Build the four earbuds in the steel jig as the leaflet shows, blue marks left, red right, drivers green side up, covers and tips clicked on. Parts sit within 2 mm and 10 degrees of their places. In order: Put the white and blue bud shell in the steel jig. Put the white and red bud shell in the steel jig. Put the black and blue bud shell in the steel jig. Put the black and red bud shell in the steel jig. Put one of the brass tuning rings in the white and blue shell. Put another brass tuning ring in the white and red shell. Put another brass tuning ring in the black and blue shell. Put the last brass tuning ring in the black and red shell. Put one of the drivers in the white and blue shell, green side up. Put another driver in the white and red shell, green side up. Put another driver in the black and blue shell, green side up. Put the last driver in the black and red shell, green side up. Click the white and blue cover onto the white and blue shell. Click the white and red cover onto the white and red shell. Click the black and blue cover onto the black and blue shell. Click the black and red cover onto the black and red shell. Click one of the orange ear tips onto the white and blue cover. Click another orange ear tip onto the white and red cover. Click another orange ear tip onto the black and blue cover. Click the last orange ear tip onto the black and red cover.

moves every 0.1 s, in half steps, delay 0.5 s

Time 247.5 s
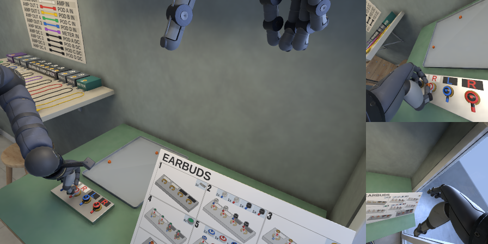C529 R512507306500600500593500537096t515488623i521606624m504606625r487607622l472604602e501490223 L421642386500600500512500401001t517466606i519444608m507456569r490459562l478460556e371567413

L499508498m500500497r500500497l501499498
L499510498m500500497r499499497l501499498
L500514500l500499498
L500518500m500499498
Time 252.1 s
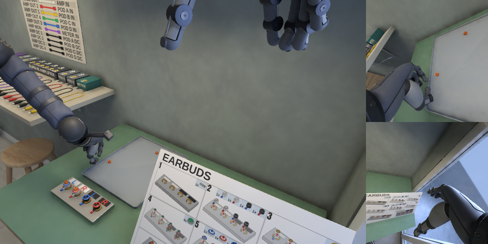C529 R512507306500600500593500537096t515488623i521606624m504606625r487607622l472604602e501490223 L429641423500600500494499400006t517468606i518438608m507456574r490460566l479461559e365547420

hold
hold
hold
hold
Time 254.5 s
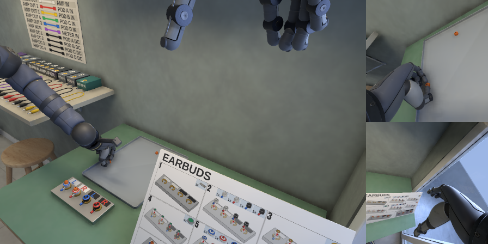C529 R512507306500600500593500537096t515488623i521606624m504606625r487607622l472604602e501490223 L435651430500600499484499401001t517465606i518442608m507456574r490460566l479461559e369552419

Lr500499498l501500498
Lm500500498r500499498
Ll500500499
Li500502499
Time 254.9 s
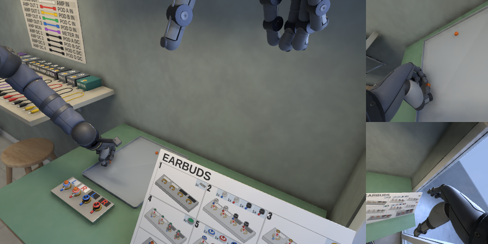C529 R512507306500600500593500537096t515488623i521606624m504606625r487607622l472604602e501490223 L435651430500600499484499401001t517466606i519443607m507456573r490460565l479461559e369552419

hold
hold
L500484500
L501468497
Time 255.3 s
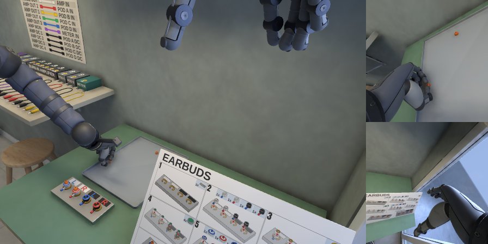C529 R512507306500600500593500537096t515488623i521606624m504606625r487607622l472604602e501490223 L435651430500600499484499401001t517465606i519443608m507456569r490459562l479460556e369552419

L500454480
L496450458
L494458428
L494472404501498502500
L493482391
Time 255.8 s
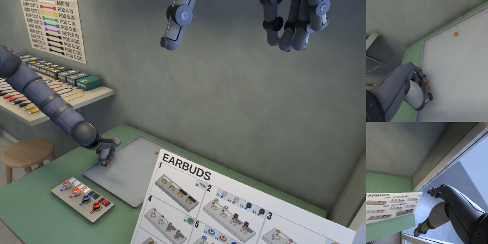C529 R512507306500600500593500537096t515488623i521606624m504606625r487607622l472604602e501490223 L435649430500600500484500401000t517465606i519444607m507456569r490459562l479460556e368550420

L493488387500498500500
L493490387
L492492390500498500500e531564482
L492496405
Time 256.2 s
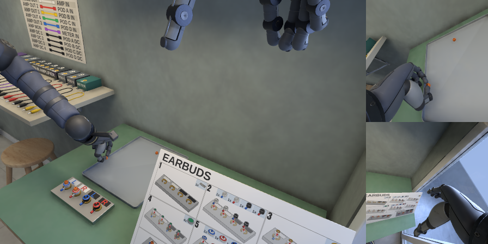C529 R512507306500600500593500537096t515488623i521606624m504606625r487607622l472604602e501490223 L434640418500600500484500401000t517465606i519444607m507456569r490459562l479460556e367549420

L496500423
L496508447
L498514470
L499512487
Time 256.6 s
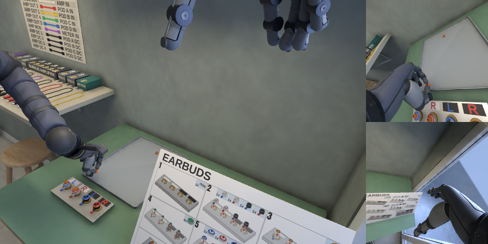C529 R512507306500600500593500537096t515488623i521606624m504606625r487607622l472604602e501490223 L432637394500600500485500401000t517465606i519444607m507456569r490459562l479460556e372561416

L498508496
L500504500
hold
hold
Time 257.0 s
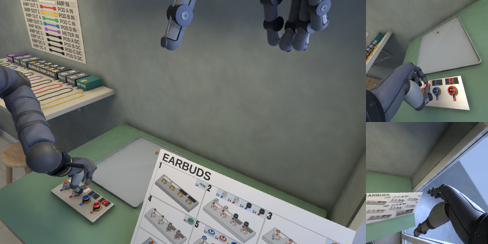C529 R513507306500600500593500537096t515488623i521606624m504606625r487607622l472604602e501490223 L431637380500600500486500401000t517465606i519444607m507456569r490459562l479460556e376570412

hold
hold
hold
hold
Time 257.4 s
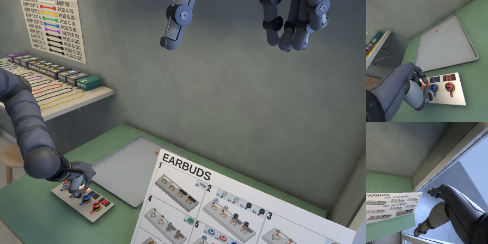C529 R512507306500600500593500537096t515488623i521606624m504606625r487607622l472604602e501490223 L431639379500600500486500401000t517465606i519444607m507456569r490459562l479460556e376571412

L500508500
L499514498
L499514498
L500510500
L500506500
L499506498
L499506498
L500506500
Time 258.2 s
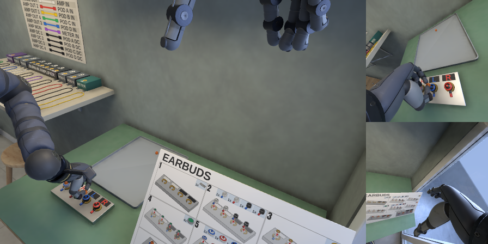C529 R512507306500600500593500537096t515488623i521606624m504606625r487607622l472604602e501490223 L431641379500600500486500401000t517465606i519444607m507456569r490459562l479460556e376572411

hold
hold
hold
Lt501496499i501505498
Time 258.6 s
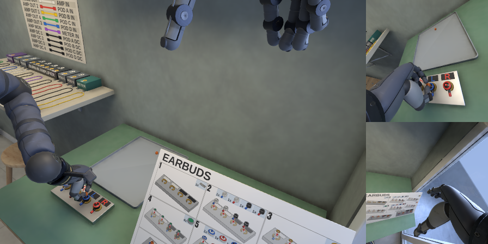C529 R512507306500600500593500537096t515488623i521606624m504606625r487607622l472604602e501490223 L431642379500600500486500401001t517465606i519443608m507456569r490459562l479460556e376572411

Lt501492497i502509496m500500499r500499498l500499499
L500504500t501489495i502511494m500500497r500500497l500499498
Lr500500497
L500508500m500500497r500499497l500499498
L500510500m500500497l500499498
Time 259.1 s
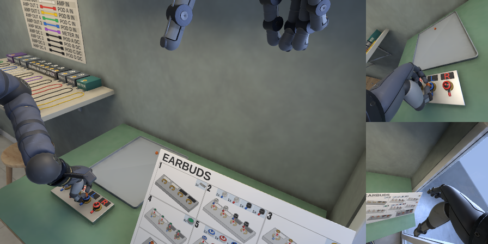C529 R512507306500600500593500537096t515488623i521606624m504606625r487607622l472604602e501490223 L431643379500600500486500401001t517465606i518443608m507456569r490459562l479460556e376572411

L500514500r500499498l500499498
L500518500
L500518500m500499499r500499499
L500514500
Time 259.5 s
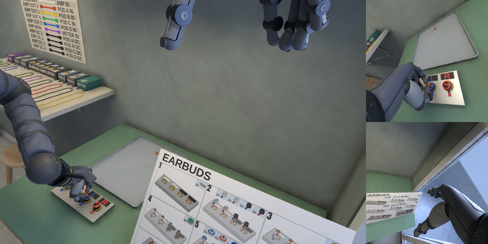C529 R512507306500600500593500537096t515488623i521606624m504606625r487607622l472604602e501490223 L431643379500600500486500401001t517465606i518444608m507456566r490459559l478459554e376573411

hold
L500512500
L500504500
L500498500
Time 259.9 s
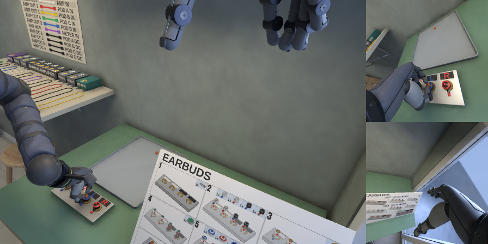C529 R512506305500600500593500537096t515488623i521606624m504606625r487607622l472604602e501490223 L431644379500600500486500401001t517465606i519443608m507456564r490458557l478458551e376573410

hold
L500500500
hold
hold
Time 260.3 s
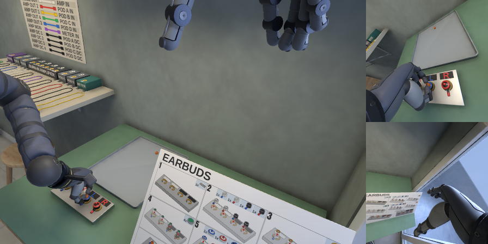C529 R512507305500600500593500537096t515488623i521606624m504606625r487607622l472604602e501490223 L431644379500600500486500401001t517465606i519443608m507455563r490457556l478458551e376573410

hold
Lt501492496i502509495
L500500500t500497499i500503499
Lt500501500i500499500
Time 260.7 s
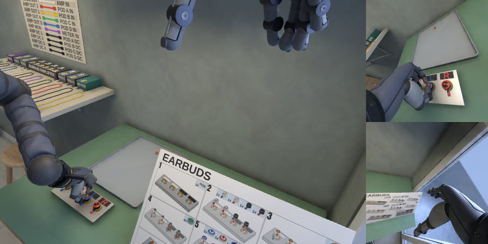C529 R512507306500600500593500537096t515488623i521606624m504606625r487607622l472604602e501490223 L431644379500600500486500401001t517465606i519443608m507455563r490457556l478458551e376573410

Lt500502500i500498500
L500500500t500504500i500496500
hold
Lt500501500i499496500m500501505r500501502l501502502
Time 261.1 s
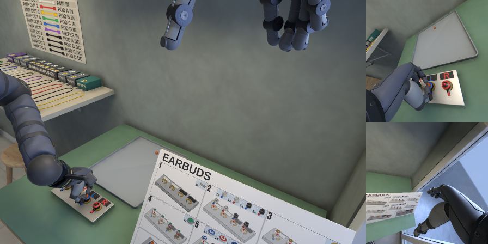C529 R512507306500600500593500537096t515488623i521606624m504606625r487607622l472604602e501490223 L431644379500600500486500401001t518465606i519443608m507455563r490457556l478458551e376573410

Lm500502507r500502506l500501503
Lm500502507r500501504l500502505
Lm499500506r500501502l500501503
Lr500500502l500500502
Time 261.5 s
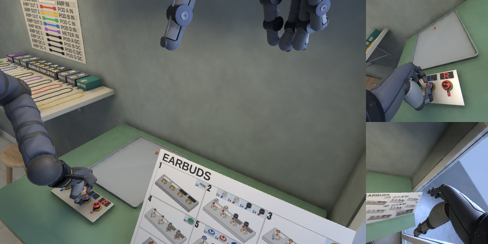C529 R512507306500600500593500537096t515488623i521606624m504606625r487607622l472604602e501490223 L431644379500600500486500401005t517468606i519441608m507455563r490457556l478458551e376573410

Lm500500502l501500502
Lm500500502r500500502
Lr500500502l500500502
Lm500499501r500500502l500500502
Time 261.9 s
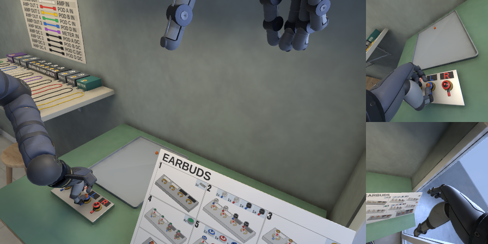C529 R512507306500600500593500537096t515488623i521606624m504606625r487607622l472604602e501490223 L431644379500600500486500401006t517468606i518437608m507457571r490459561l478460556e376573410

L500498500
L500486500r500500502
L502472504r500501501
L513466520e507476515
L530468542e509466520
L544480564
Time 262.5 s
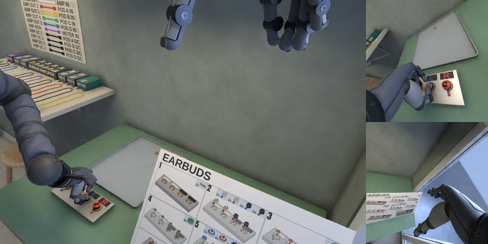C529 R512507306500600500593500537096t515488623i521606624m504606625r487607622l472604602e501490223 L431644379500600500486500401006t517468606i518437608m506457574r490459564l478460559e376573410

L554496581
L559504588
L561506587
L561508587
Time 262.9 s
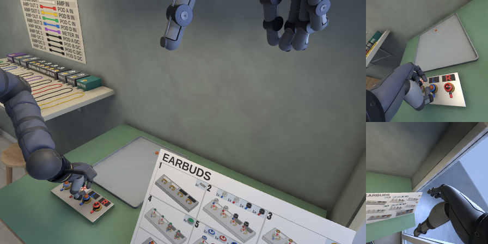C529 R512506306500600500593500537096t515488623i521606624m504606625r487607622l472604602e501490223 L432639381500600500486500401006t517468606i518437608m506456574r490460566l478460559e376570412

L559508588
L561508587e527494506
L560508585
L558508586
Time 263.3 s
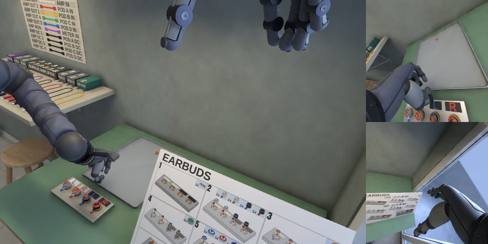C529 R512507306500600500593500537096t515488623i521606624m504606625r487607622l472604602e501490223 L445637399500600500486500401006t517468606i518437608m506456574r490460566l478460559e378563416

L558508586500498500500
L561508587
L557510584
L551510574
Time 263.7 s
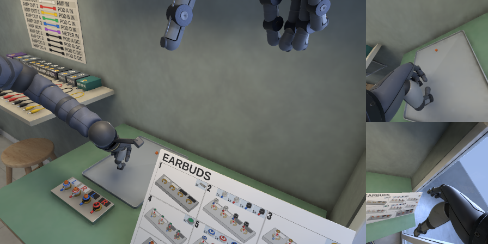C529 R512507306500600500593500537096t515488623i521606624m504606625r487607622l472604602e501490223 L458639418500600500486500401006t517468606i518437608m506456574r490460566l478460559e384562417

L540512559
L526514539
L513516520e522504495
L505512506
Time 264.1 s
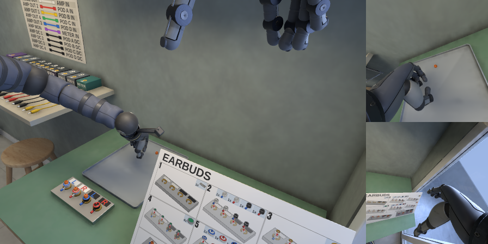C529 R512507306500600500593500537096t515488623i521606624m504606625r487607622l472604602e501490223 L469641434499600499487499401006t517468606i518437608m506456574r490460566l478460559e390564416

L501508502
hold
hold
hold
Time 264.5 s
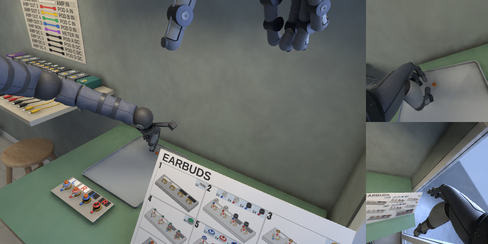C529 R513507306500600500593500537096t515488623i521606624m504606625r487607622l472604602e501490223 L479644448499600499487499401006t517468606i518437608m506456574r490460566l478460559e400567414

hold
hold
L503506497
L505512496
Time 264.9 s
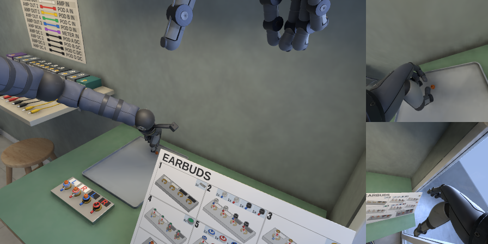C529 R512507306500600500593500537096t515488623i521606624m504606625r487607622l472604602e501490223 L479646449500600500487500401006t517468606i518437608m506456574r490460566l478460559e401567414

L503518497
L500520500
L499518498
L499514498
L500508500
hold
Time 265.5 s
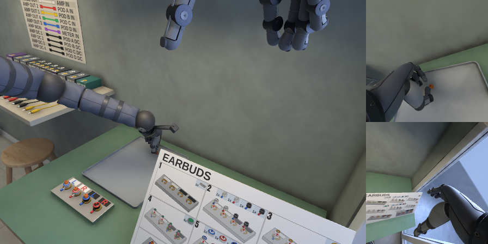C529 R512507306500600500593500537096t515488623i521606624m504606625r487607622l472604602e501490223 L480647448500600500487500401006t517468606i518437608m506456574r490460566l478460559e402568413

L500500500
hold
hold
Lt500495501i501506500
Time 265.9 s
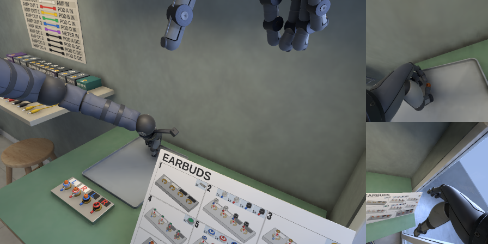C529 R512507306500600500593500537096t515488623i521606624m504606625r487607622l472604602e501490223 L480651448500600500487500401006t517468606i518437608m506456574r490460566l478460559e403569412

hold
Lt500496500i501506499
Lt500500499i500503500
Lt500501498i500502498m500500499l500500499
Lm500500497r500500498l500500498
Lt500499499i500503499r500500497
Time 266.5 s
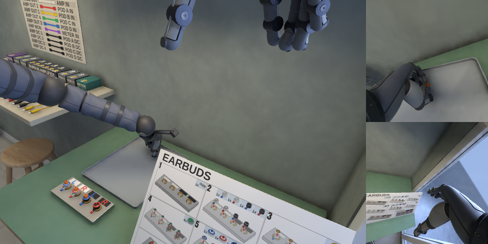C529 R512507306500600500593500537096t515488623i521606624m504606625r487607622l472604602e501490223 L480651448500600500487500401001t517465607i518441608m506456574r490460566l478460559e403570412

Li500502500m500500497l501500498
Lr500499498l501500498
Li500502499m500500498
Lt500498499
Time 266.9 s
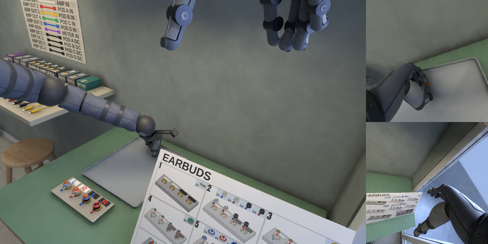C529 R512507306500600500593500537096t515488623i521606624m504606625r487607622l472604602e501490223 L480651448500600500487500401001t517466606i518443608m506456574r490460566l478460559e403570412

hold
hold
L500486500
L498468496500502500500
L491454484502504499500
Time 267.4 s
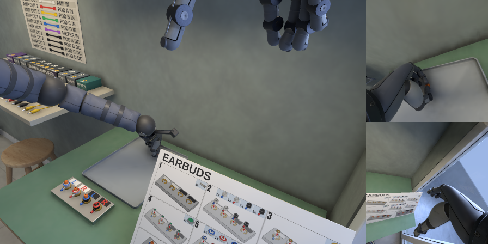C529 R512507306500600500593500537096t515488623i521606624m504606625r487607622l472604602e501490223 L480651448500600500487500401001t517466606i519444608m506456570r491459562l479460556e403570412

L482450464500506500500
L470460439500508500500
L458476416500510500500e452480515
L452488403498512501500e455484511
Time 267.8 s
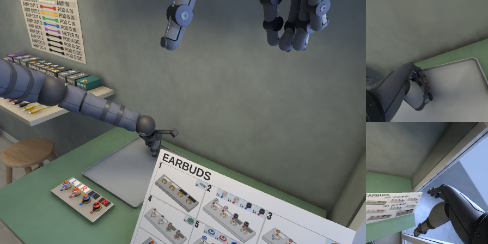C529 R512507306500600500593500537096t515488623i521606624m504606625r487607622l472604602e501490223 L480650448500600500487500401001t517466606i518444608m506456569r491459562l479460556e403569412

L452492403498512501500e459488507
L451496401498514501500
L452494403500514500500
L452494403500514500500
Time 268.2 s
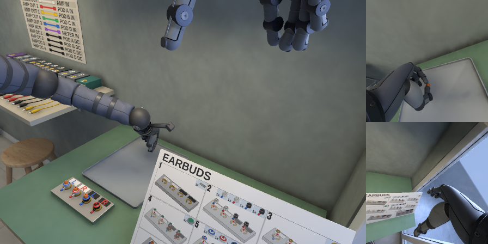C529 R512507306500600500593500537096t515488623i521606624m504606625r487607622l472604602e501490223 L476641440500600501482501402001t517465606i518444608m506456569r491459562l479460556e395565416

L452494403498514501500
L452494403498514501500
L452494403499514503500
L453496400500514500500e498518490
